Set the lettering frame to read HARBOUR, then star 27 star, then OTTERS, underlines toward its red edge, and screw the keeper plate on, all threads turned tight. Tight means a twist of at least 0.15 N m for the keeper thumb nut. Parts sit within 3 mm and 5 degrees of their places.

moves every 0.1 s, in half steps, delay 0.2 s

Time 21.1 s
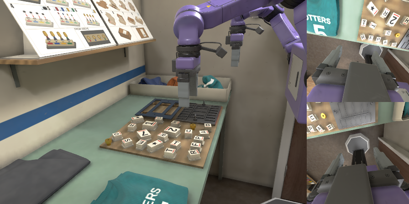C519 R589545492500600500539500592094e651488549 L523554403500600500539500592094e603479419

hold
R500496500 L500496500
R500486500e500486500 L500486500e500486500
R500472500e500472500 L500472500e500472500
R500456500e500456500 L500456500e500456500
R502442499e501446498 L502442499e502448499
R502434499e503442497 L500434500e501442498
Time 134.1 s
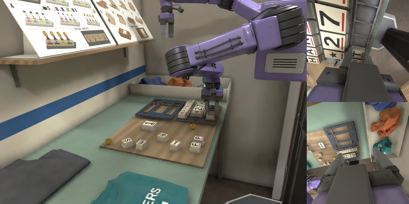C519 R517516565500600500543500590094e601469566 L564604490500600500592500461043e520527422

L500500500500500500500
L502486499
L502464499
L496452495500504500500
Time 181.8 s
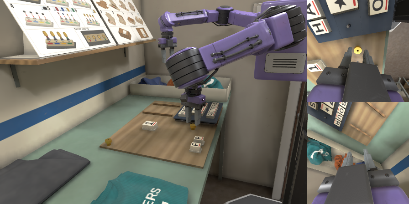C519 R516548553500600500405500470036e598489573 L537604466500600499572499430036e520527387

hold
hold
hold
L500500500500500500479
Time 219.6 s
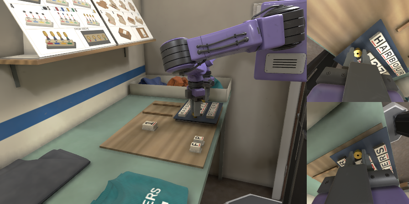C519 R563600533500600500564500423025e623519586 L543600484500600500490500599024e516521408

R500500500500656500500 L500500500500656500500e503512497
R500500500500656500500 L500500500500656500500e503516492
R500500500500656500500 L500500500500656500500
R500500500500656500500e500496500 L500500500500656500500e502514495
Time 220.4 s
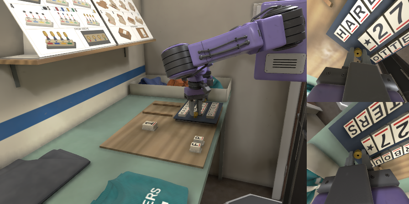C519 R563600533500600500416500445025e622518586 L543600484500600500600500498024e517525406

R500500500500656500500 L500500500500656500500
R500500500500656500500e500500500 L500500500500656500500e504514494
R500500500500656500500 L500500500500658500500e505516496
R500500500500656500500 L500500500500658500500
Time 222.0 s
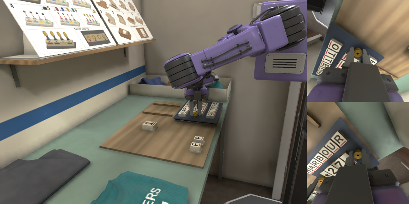C519 R563600533500600500583500556025e621516586 L543600484500600500400500502024e519531405

hold
R500498500500500500510 L500500500500500500510
R500498500500500500509
hold
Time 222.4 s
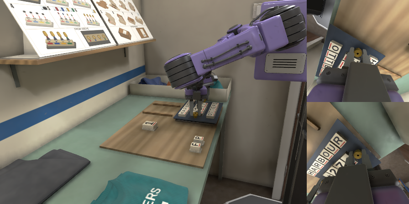C519 R563600533500600500584500555025e621516586 L543600484500600500400500504024e519531405

R500500500
R500500500500494500500 L500498500500492500500
R500500500500454500500 L500498500500454500500e500500500
R500500500500408500500 L500500500500408500500
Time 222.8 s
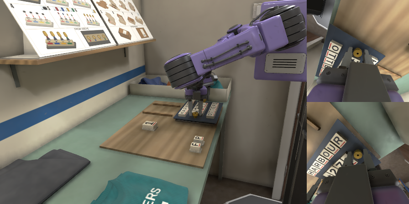C519 R563600533500600500584500555034e621516586 L543600484500600500400500504034e519531405

R500500500500370500500e502506499 L500500500500370500500e498494501
R500500500500354500500 L500500500500352500500
R500500500500348500500e502508499 L502500499500346500500e497492503
R500500500500346500500 L502500499500344500500e497492503
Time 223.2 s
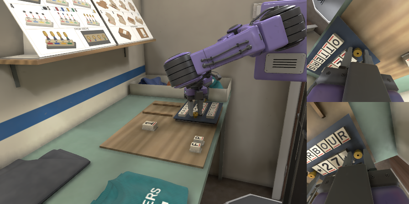C519 R563600533500600500549500587034e622516586 L543600484500600500410500457034e518530405

R500500500500344500500 L500500500500344500500
R500500500500344500500e502504499 L500500500500344500500e497490503
R500500500500344500500 L500500500500344500500e497492503
R500500500500344500500 L500500500500344500500
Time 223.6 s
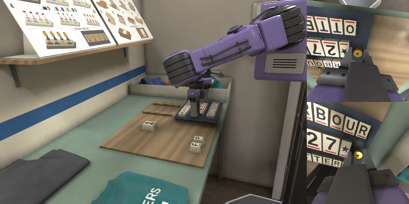C519 R563600533500600500467500594034e622516586 L543600484500600500473500404034e518528405

R500500500500344500500 L500500500500344500500e497490503
R500500500500344500500e502504499 L500498500500344500500e497490503
R500500500500344500500 L500500500500342500500e498494501
R500500500501344502500 L500500500500342500500
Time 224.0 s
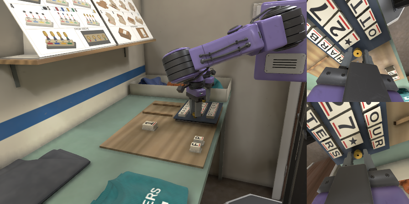C519 R563600533500600500407500538034e622517586 L543600484500600500555500416034e517527406

R500500500501344502500e503504501 L500500500500342500500e498488505
R502500499500344500500 L500500500499344498500e497488503
R502500499500344500500 L500500500499344498500e497490503
R500500500500346500500 L500500500500344500500e497490503
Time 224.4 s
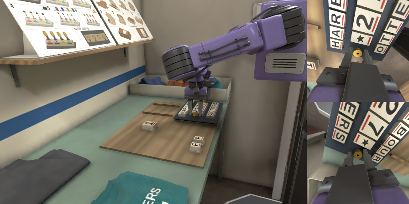C519 R563600533500600500411500455034e622518586 L543600484499600500599501487034e517525407

R500500500500346500500 L500500500500344500500
R500498500500346500500e502504499 L500498500500344500500e497488503
R500498500500344500500 L500498500500342500500
R500500500498344501500 L501500497500342500500e497488503
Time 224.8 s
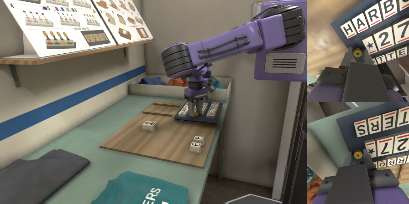C519 R563600533500600500475500403034e622518586 L543600484500600500575500566034e516523408

R500500500498344501500 L499500498500342500500e498488505
R500500500500352500500 L502500499500352500500e498494501
R500500500500392500500 L500500500500392500500
R500500500500436500500 L500500500500438500500
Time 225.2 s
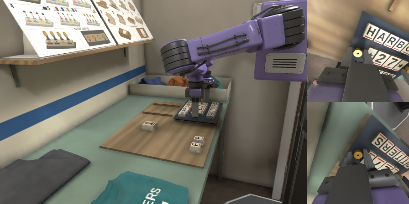C519 R563600533500600500556500417034e623519586 L543600484500600500499500600034e516521408

hold
hold
hold
hold
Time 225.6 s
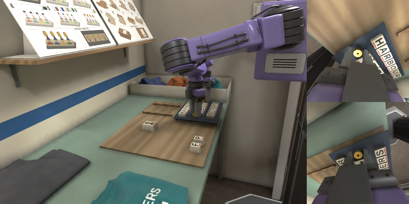C519 R563600533500600500583500444034e623519586 L543600484500600500463500593034e516521408

R500500500500502500481 L500500500500500500481
hold
hold
R500500500500500500500
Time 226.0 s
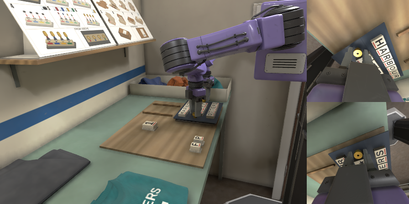C519 R563600533500600500583500444025e623519586 L543600484500600500462500593025e516521408

R500500500500508500500 L500500500500508500500
R500500500500546500500e500500500 L500500500500548500500
R500500500500592500500 L500500500500594500500e502510493
R500500500500628500500e500500500 L500500500500630500500
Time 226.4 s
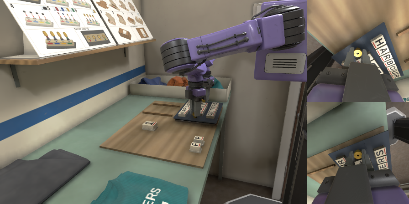C519 R563600533500600500579500439025e623519586 L543600484500600500468500595025e516521408

R500500500500646500500 L500500500500646500500
R500500500500654500500e498500501 L500500500500652500500e503508497
R500500500500656500500 L500500500500656500500e502510495
R500500500500656500500 L500500500500656500500e503514492
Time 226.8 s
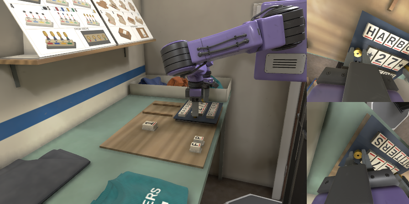C519 R563600533500600500517500402025e623518586 L543600484500600500540500591025e516523408

R500500500500656500500 L500500500500656500500
R500500500500656500500e496498500 L500500500500656500500e504514494
R500500500500656500500 L500500500500658500500
R500500500500656500500e497500499 L500500500500658500500e504514494
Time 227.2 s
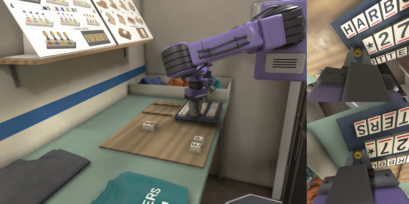C519 R563600533500600500437500422025e623518586 L543600484500600500595500530025e517524407

R500500500500656500500 L500500500500658500500e504514494
R500500500500656500500 L500500500500656500500e504514494
R500500500499656498500 L500500500500656500500e503512497
R500500500500656500500 L500500500500658500500e503510497
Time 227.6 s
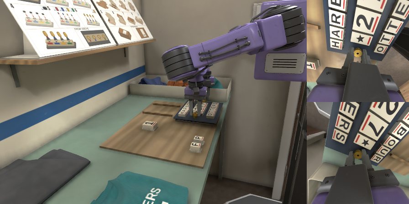C519 R563600533500600500400500496025e622518586 L543601484500600500585500447025e517526406

R500500500500656500500 L500500500500658500500e503510497
R500500500500656500500 L500500500500658500500e505514496
R500500500500656500500 L500500500500656500500
R500500500500656500500e498496501 L500500500500656500500e504512499
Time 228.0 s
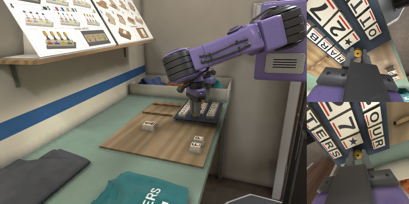C519 R563600533500600500431500573025e622517586 L543601484500600500515500401025e518528405

R500500500500656500500 L500500500500656500500
R500500500500656500500e500498500 L500500500500658500500e505514496
R500500500500656500500 L500500500500658500500
R500500500500656500500e500498500 L500500500500658500500e506512498
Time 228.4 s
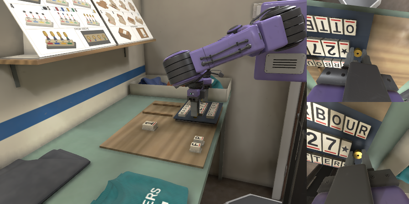C519 R563600533500600500509500600025e621516586 L543601484500600500435500424025e518530405

R500500500500648500500 L500500500500648500500
R500500500500608500500 L500500500500610500500e503510497
R500500500500564500500
hold
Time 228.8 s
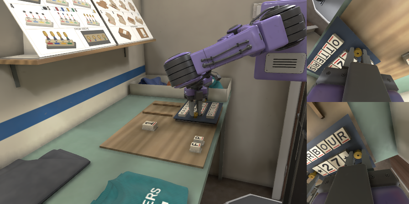C519 R563600533500600500577500564025e621516586 L543601484500600500400500492025e519531405

hold
hold
hold
R500500500500534500500
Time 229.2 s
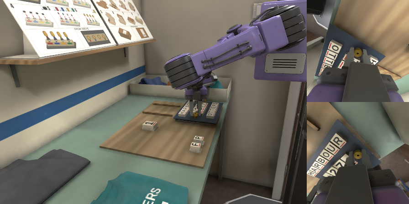C519 R563600533500600500584500554024e621516586 L543601484500600500400500503025e519532405

R500500500500566500500e503500501
R500500500500592500500
R500500500500598500500
R500500500500576500500
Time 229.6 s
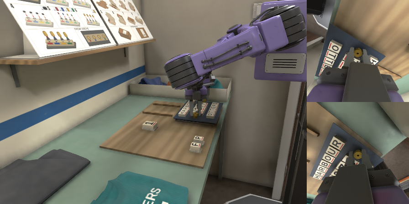C519 R563600533500600500595500531025e621515586 L543601484500600500400500504025e519532405

hold
hold
hold
hold
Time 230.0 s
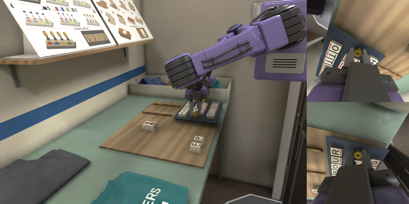C519 R563600533500600500600500500025e621515586 L543601484500600500400500504025e519532405

hold
R500500500500502500511 L500500500500502500511
hold
hold
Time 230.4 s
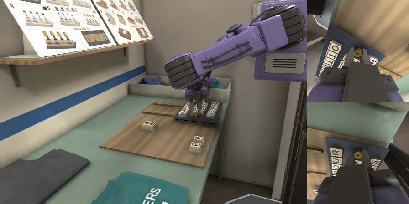C519 R563600533500600500600500499035e621515586 L543601484500600500400500504036e519532405

hold
R500496500 L500496500
R500482500e508496503 L500482500
R500462500e510488505 L500462500
R500430500e516476507 L500430500
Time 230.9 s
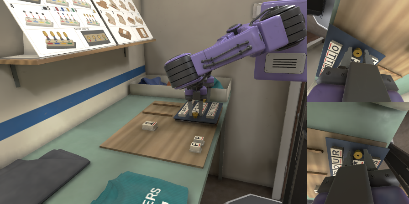C519 R563600533500600500600500498036e621515586 L543600484500600500400500505036e519531405

R501404497e516462507 L502404499
R501384497e516450507 L502382499
R502378499e516448507 L502376499
R500390500e514454503 L501390497e490448502
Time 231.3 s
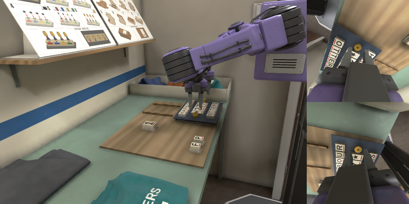C519 R563587533500600500600500498036e624510587 L543587484500600500400500505036e517524404

R500412500 L500414500e491448504
R500446500 L502446499
R500472500 L500472500
hold
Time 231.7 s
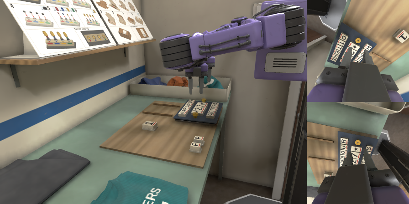C519 R563572533500600500600500498036e626504588 L543572484500600500400500505036e515515405

hold
hold
hold
hold
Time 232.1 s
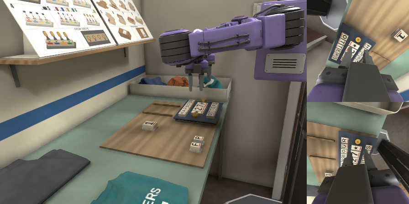C519 R563570533500600500600500498036e626503588 L543571484500600500400500505036e515514405

hold
hold
hold
hold
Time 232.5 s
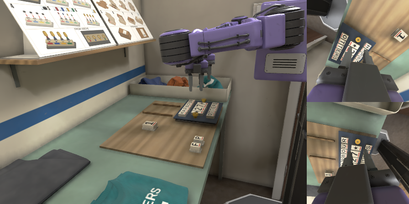C519 R563570533500600500600500498036e626503588 L543571484500600500400500505036e515514405

hold
hold
hold
hold
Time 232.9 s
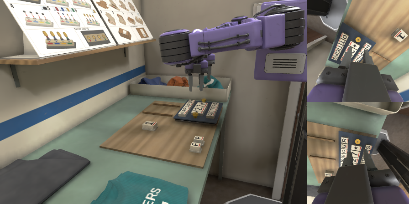C519 R563570533500600500600500498036e626503588 L543571484500600500400500505036e515514405

done
